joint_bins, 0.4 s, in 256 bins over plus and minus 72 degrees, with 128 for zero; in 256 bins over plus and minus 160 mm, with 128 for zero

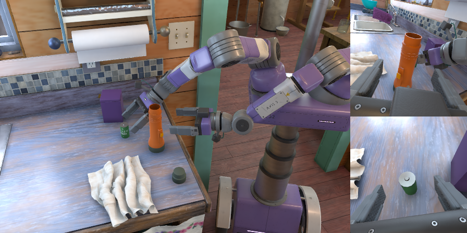R joints 14 58 -75 119 -32 -55 -120, 264 -659 973, 43 -65 -62, -83 -55 0, 92. L joints -38 82 15 75 -67 -37 17, 333 -466 1054, -6 -99 -14, -100 6 0, 94. Torso joints 311. Camera 1142 -346 1676, -79 -12 -59, -16 99 0

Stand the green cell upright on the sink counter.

111 111 111 140 112 133 128 255 128 128 128 128 128 128 128 254 128
